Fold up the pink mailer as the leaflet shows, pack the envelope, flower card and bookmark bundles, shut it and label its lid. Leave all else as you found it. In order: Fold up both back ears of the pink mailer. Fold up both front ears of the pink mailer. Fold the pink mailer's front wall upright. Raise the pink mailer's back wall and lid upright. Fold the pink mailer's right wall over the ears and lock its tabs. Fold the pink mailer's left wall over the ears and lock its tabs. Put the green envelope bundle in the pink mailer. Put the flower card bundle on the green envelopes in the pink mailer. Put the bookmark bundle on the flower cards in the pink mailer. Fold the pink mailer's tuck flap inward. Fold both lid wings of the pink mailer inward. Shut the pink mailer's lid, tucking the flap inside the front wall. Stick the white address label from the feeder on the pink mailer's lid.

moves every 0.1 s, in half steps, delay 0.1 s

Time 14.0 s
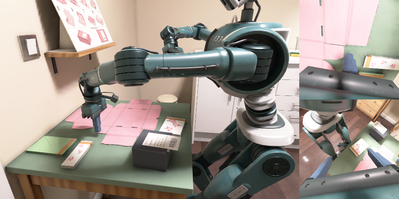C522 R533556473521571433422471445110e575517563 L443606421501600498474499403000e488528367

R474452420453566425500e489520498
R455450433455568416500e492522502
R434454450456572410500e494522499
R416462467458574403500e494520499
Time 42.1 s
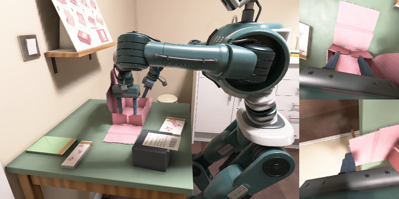C522 R487609527460591507483500401000e570541561 L472597443500600499402500518056e488520374

R499482486455496474500
R496482474443484470500
R491484463441480475500
R482486453440480484500
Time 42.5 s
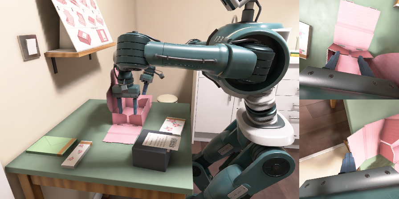C522 R487605524476594476482471406000e570540562 L472597444500600500402500517056e488520374

R472492445450484489500e458520481
R465510459476490494500
R463528476499496496500
R466538486510500498500
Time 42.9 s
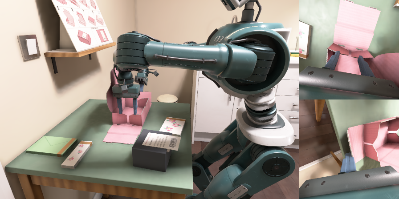C522 R482605516486586450488449415000e562544558 L472597444500600500401500517056e488520374

R470546485512500497500
R479546480511500495500
R490538474511500495500
R492500483510502498500
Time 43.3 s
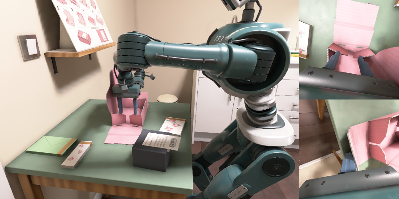C522 R477610514488589457487456411000e556545554 L473597444501600500401501517056e488520374

R493476487506500501500
R493460487509502504500
R493452481513504509514
R493454473517506519500
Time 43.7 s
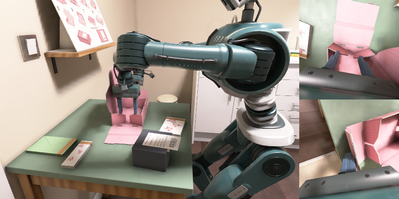C522 R477604511486592464487462408000e554543554 L473597444501600500401501517058e488520374

R492460469521506526528e506468509
R491472463525506527500e499476502
R491484461529508528525e488488495
R493494461530508530500e481492490
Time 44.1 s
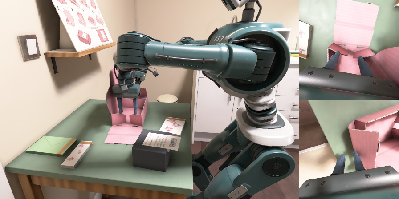C522 R476595505466592482488477403030e556537556 L473597444501600500401501517056e488520374

R493502463530508530520
R494504466525508529500
R492504467521506528506
R491504461516502523500
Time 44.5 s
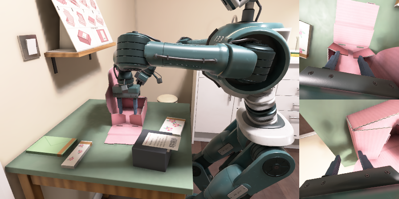C522 R475593497444583504485494401055e552536554 L473597444501600500401501517057e488520374

R491506461510502516500
R492508477506502509500
hold
hold
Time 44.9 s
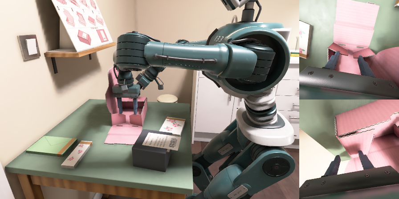C522 R473592491435575510484499401056e546540549 L473597444501600500401501517057e488520374

hold
R479522491502492501500 L498522499
R464538480503486503490 L497514497
R473548484501490496500 L498512499
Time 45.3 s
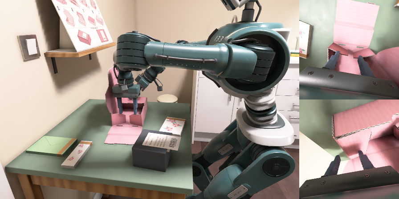C522 R471595489434574508488500401056e545541549 L473597444501600500401501517056e488520374

R492552494501496487483 L498514499500500502503
R504552501500500484500e489508488
R508550498498500484490e489502490 L498514499
R507538502499500486500e494504493
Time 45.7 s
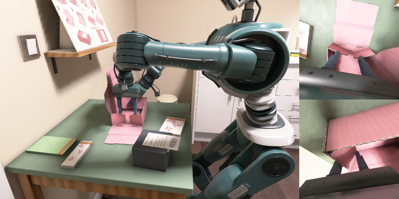C522 R469604488440579506491501400035e543544546 L472596444500600500401500517059e488520374

R506528501499498488490
R503518505498498492485
R503512505497498497490
R503506503498498500492
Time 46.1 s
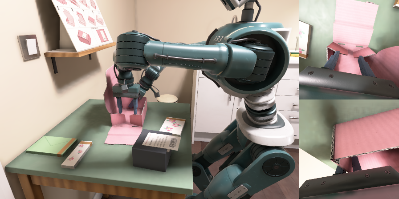C522 R470607490444583506491501400013e542543546 L472596444500600500401499517059e488519374

R500502502
hold
R500500498500500500496
hold
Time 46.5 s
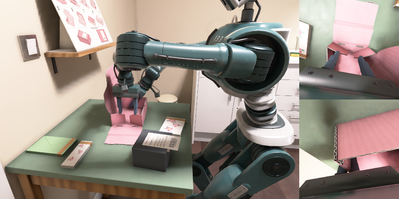C522 R470607491443582506491501400009e543544546 L472596444499600501401499517059e488520374

R500500498498498499504
hold
hold
R494500499499500515500
